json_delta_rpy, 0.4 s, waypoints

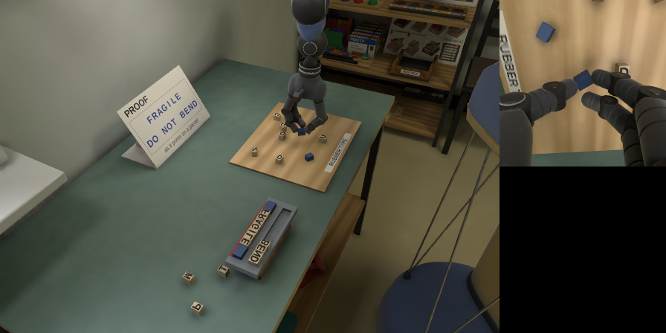R 516 -374 72, 5 0 -100, 76 -65 4, 10, tips 0 -18 175, 15 20 178, -15 9 175. Camera 783 595 797, -7 -75 -66, -99 14 -4

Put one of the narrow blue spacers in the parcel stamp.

{"arm": {"position": {"x": 21.3, "y": 49.3, "z": 47.0}, "rotation": {"roll": -0.1, "pitch": -1.8, "yaw": -5.6}, "grip": 0.00, "thumb": {"thumb_x": 0.0, "thumb_y": 7.0, "thumb_z": -2.8}, "index": {"index_x": 0.0, "index_y": -12.5, "index_z": -4.2}, "middle": {"middle_x": 0.0, "middle_y": -0.2, "middle_z": 0.0}}}
